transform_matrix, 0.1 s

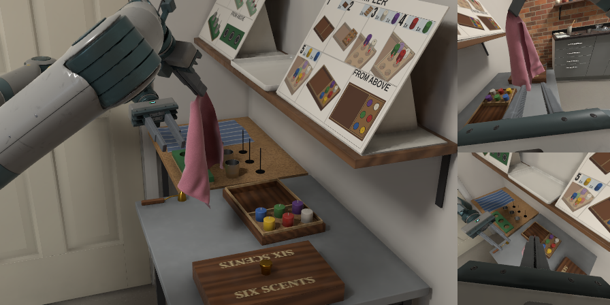R 616 55 393, 56 44 -71, 62 -79 0, 2. L 570 181 216, 17 -92 -34, -98 -18 0, 40. Base. Camera 324 -1124 751, 27 88 -39, 95 -30 -1
right matrix: 0.559 0.616 0.556 0.616 0.435 -0.788 0.435 0.055 0.706 -0.001 -0.708 0.393; gripper: 0.002
left matrix: 0.061 -0.984 0.168 0.570 -0.337 -0.179 -0.924 0.181 0.939 0.000 -0.343 0.216; gripper: 0.040
base: 0.000 0.000 0.000

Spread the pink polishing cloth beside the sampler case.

right matrix: 0.558 0.616 0.555 0.616 0.436 -0.788 0.436 0.055 0.706 -0.001 -0.708 0.393; gripper: 0.003
